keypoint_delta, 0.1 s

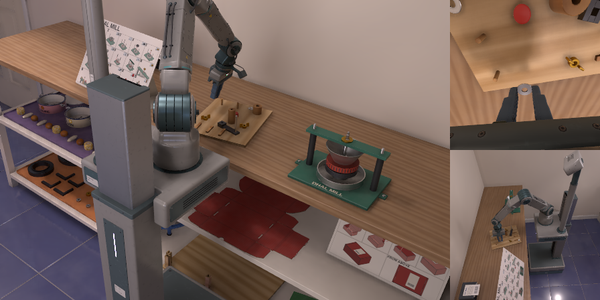R -7 849 1756, -22 97 13, -50 0 -87, 21. Base. Camera 929, 2 53 85, 100 -4 0

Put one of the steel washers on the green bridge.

R529466472488500481509500518 B500500500
